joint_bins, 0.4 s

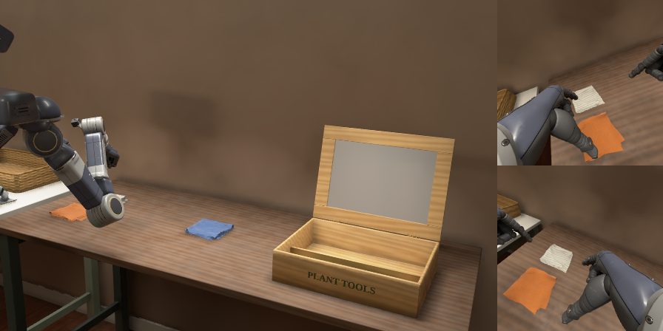R joints 33 37 -49 122 30 -98 47, 448 -81 1026, 0 37 -93, 100 0 0, 72, tips 15 -12 123, 15 105 124, 6 43 74, -10 40 66, -21 39 60. L joints 43 44 -60 122 38 -93 53, 449 89 1026, 0 -38 -93, -100 0 0, 72, tips 15 12 123, 15 -105 123, 6 -44 74, -10 -40 66, -21 -39 60. Torso joints 604. Base. Camera -971 -1408 1538, 87 43 -25, 45 -89 2

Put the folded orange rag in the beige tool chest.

128 128 127 121 134 136 114 152 128 137 129 128 119 129 128 128 128 128 128 128 128 128 128 138 124 125 127 136 136 106 135 128 116 129 128 142 129 128 128 128 128 128 128 128 128 128 128 128 128 128
